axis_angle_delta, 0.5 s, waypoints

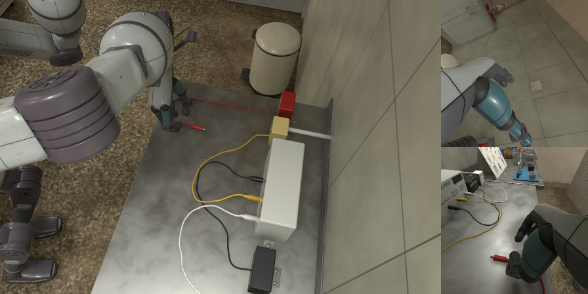R 727 53 42, 41 -22 -88, -47 -88 0, 12, tips 24 35 133, 26 82 136, 9 55 93. L 687 302 387, 89 -43 17, -46 -87 19, 119, tips 21 13 152, 30 -130 154, 6 -130 154. Camera 729 -507 823, 10 51 -85, 99 -12 4

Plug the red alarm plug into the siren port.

right position: -0.7 1.6 -0.5; rotation: -0.66 0.74 0.12 0.6; gripper: 1.3; thumb: 0.0 0.0 0.0; index: 0.0 0.0 0.0; middle: 0.0 0.0 0.0
left position: 0.0 -0.1 0.0; rotation: 0.27 -0.02 -0.96 0.1
